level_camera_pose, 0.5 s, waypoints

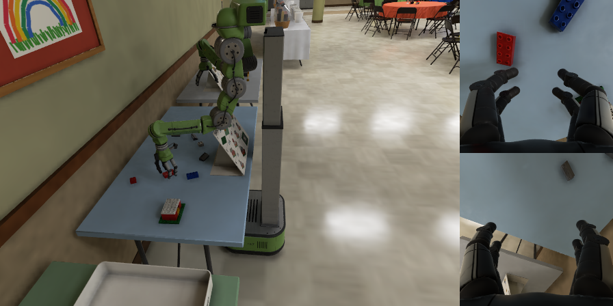R -205 637 1965, 0 100 0, -95 0 -31, 126, tips 18 -74 147, 18 74 147, -18 74 147, -18 -74 147. L -376 842 1148, 0 100 -1, 74 -1 -68, 64, tips 18 42 147, 18 -37 147, -18 -37 147, -18 37 147. Base. Camera 1680, -3 54 84, 100 6 0
R449659741500600500405500469126t500500500i500500500m500500500r500500500 L406710537500600499574499432064t500500500i500500500m500500500r500500500 B500500500

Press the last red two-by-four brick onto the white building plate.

L401716556500600500558500419049t500490499i500508499m500508499r500492499
